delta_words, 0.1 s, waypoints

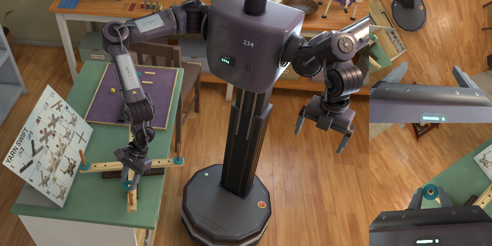R -183 1064 727, -27 89 -36, -80 0 60, 36. L 381 756 668, 0 100 0, 83 0 -56, 110. Base. Camera 2084, 1 72 69, 100 -1 0

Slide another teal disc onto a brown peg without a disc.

R right 1 down 28 close 4 L left 1 tipaway 0 B500500500
